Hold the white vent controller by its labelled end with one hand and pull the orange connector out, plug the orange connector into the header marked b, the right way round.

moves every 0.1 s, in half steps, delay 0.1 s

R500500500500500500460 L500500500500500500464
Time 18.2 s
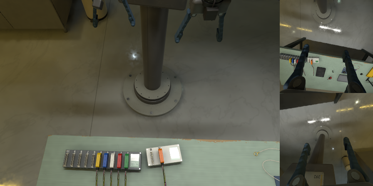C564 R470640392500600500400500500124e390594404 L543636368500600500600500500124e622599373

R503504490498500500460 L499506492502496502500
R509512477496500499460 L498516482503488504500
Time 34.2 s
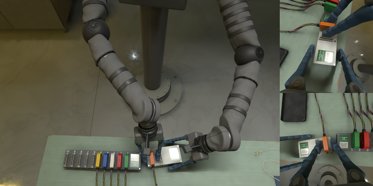C564 R503711281507589455401501487032e455637380 L521719286434574491487500599089e597661368

R499492504 L508490499
R499482510e476496499 L516480502
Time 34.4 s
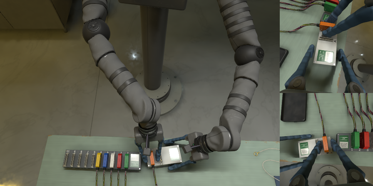C564 R503711281507589455401501487032e455637380 L521719286434574491487500599089e597661368

R497462520 L530460504
R496442530 L544440506
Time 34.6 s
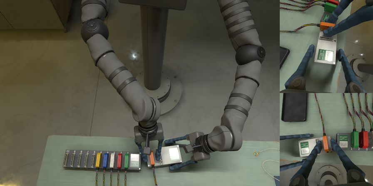C564 R503709282507589455401501487032e454637380 L522717286434575491487500599089e598660368

R495422540 L558420507
R492410547 L567406509
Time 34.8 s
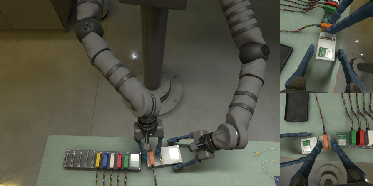C564 R503705284507589455401501487032e449635379 L526712286434575491487500599089e601659368

R492404549 L571402509
R492406549 L569404509
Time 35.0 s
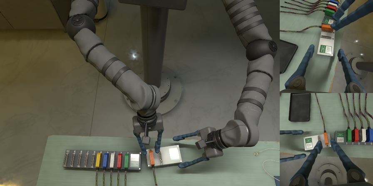C564 R502697288507589454401501487032e443631379 L531705287434575491487500599089e606656369

R493422539 L558420507e541468509
R496444530 L541442507
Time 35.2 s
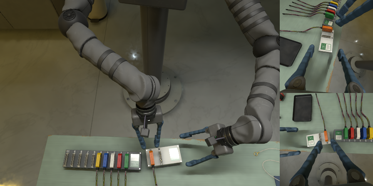C564 R502690292507589454401501487032e438626379 L537697288434575491487501599089e611652370

R498468518 L524466503
hold
